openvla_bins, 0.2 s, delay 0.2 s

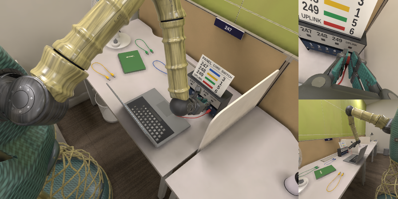R 273 23 958, 64 -1 77, 60 63 -49, 13. Base. Camera 895, 1 -63 -78

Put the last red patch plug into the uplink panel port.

134 125 131 128 128 128 15 128 128 128
